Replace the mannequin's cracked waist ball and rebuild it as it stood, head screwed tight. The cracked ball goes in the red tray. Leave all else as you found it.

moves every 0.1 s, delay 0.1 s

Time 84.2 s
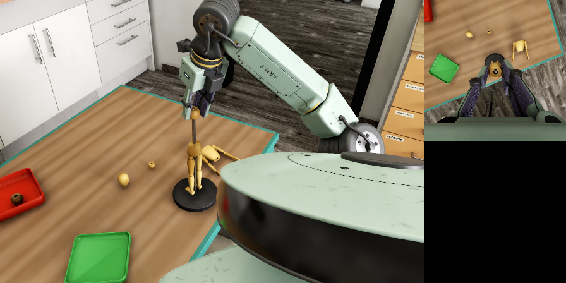C538 R495617424481595524578500562029e573615387

R500527500e516503491
R500527500e513506494
R500525500
R500521500
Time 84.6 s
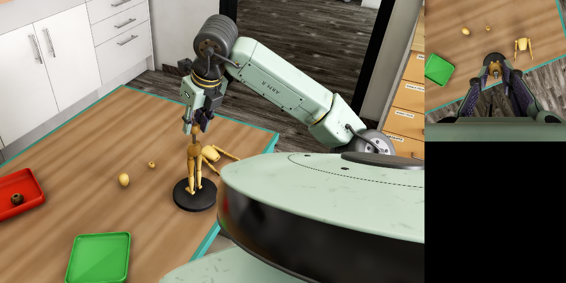C538 R495630424481595524578500562029e580620385

R500515500
R500509500500500500519
R500504500
hold
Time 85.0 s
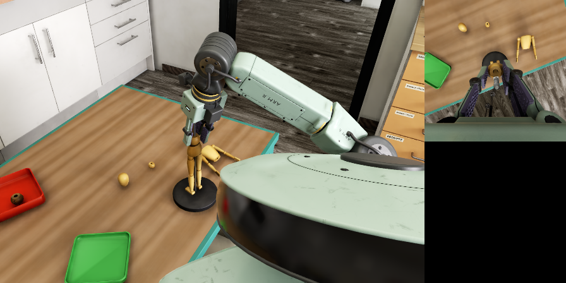C538 R495635423481595524578500562031e581622385

hold
R500500500
hold
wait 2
R508496491500500500508
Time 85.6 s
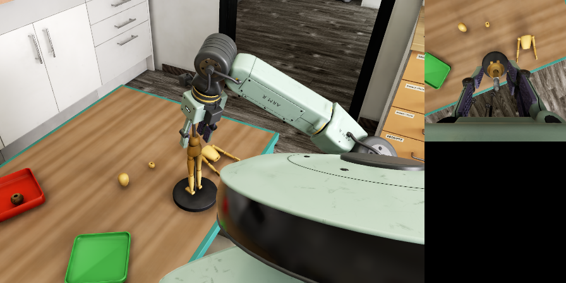C538 R495636424481595524578500562048e581622385

R516491483500500500540
R525488489498500498540
R531488502496499496540e511492486
R534493521494497495540e506488488
